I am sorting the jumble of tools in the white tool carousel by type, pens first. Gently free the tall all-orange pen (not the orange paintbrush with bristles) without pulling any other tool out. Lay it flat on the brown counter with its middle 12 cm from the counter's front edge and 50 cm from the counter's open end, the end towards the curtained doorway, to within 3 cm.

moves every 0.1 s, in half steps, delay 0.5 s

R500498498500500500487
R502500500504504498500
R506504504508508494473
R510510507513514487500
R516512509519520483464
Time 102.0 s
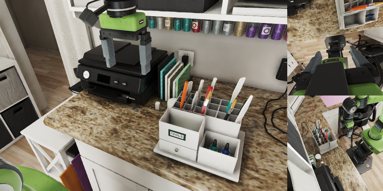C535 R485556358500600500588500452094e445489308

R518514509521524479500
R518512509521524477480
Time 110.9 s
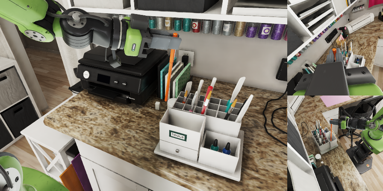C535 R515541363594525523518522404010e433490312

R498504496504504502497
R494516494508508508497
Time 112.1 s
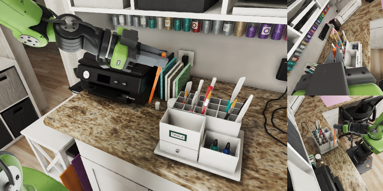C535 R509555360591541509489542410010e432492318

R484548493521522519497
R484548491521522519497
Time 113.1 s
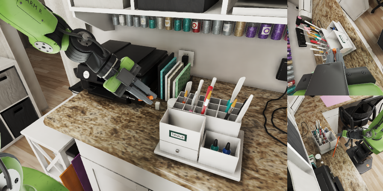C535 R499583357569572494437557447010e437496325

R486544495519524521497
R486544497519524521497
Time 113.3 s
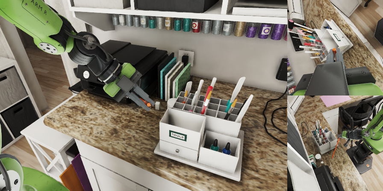C535 R497588356563577494428556458010e438496325

R488544497519524521497
R488544497519524521497
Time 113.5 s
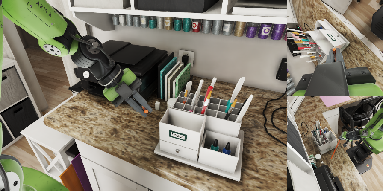C535 R495593356557582494421552469010e440497326

R488544497519526521497
R490544497519526519497
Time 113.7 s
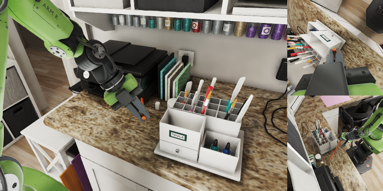C535 R494598356550587494414548480010e443497326

R490544497517524519500
R492546496517524521497
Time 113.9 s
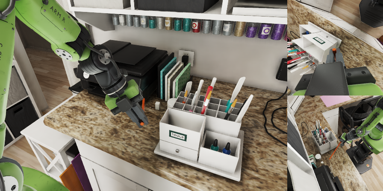C535 R492604356542591496410542491010e446498327

R494550498519526521497
R496556498519526521497
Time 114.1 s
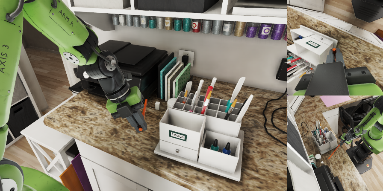C535 R491609356535594499406535503010e450500328

R496558498517524519497
R498556498515522515497
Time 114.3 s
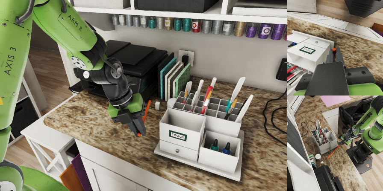C535 R490614355528596502405527514010e453501329

R498546498511516513497
R498536496508512510497
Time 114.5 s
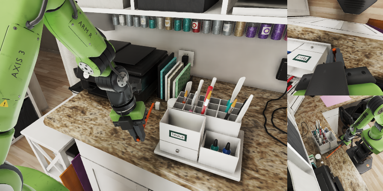C535 R489620355521598506405519525010e458504329

R500526496506508506500
R500520496502504502497
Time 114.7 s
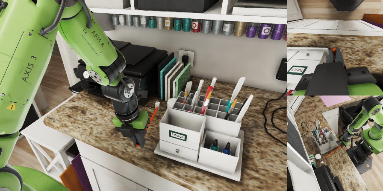C535 R488626356514599510407510535010e464508331

R500514498
R500508498
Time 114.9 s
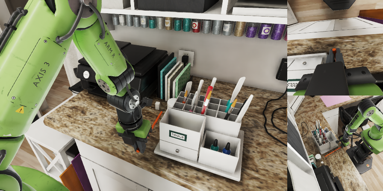C535 R488632356510599513409503541010e469512332

R498504498
R498502496498498502497
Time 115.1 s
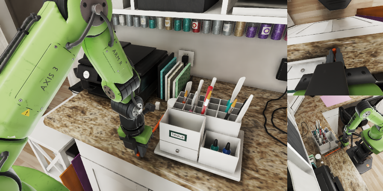C535 R488635355508599515411500545010e472515333

R500500496498498502497
hold
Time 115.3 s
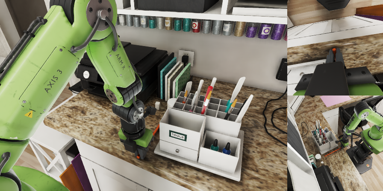C535 R488637355508599515411500545010e473516333

R500500496498500500512
hold
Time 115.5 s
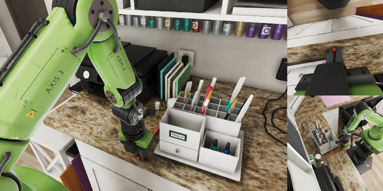C535 R488638356508598516411500545010e473517334

hold
hold
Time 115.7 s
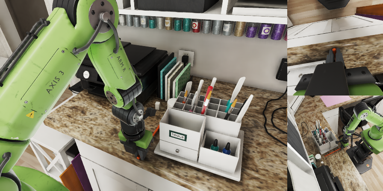C535 R488638355508598516411500545010e473517333

R496500500
hold
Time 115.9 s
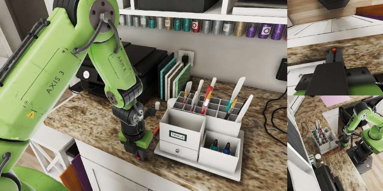C535 R488638355508598516411500545010e473517334

R494498500500500500507
R496488500
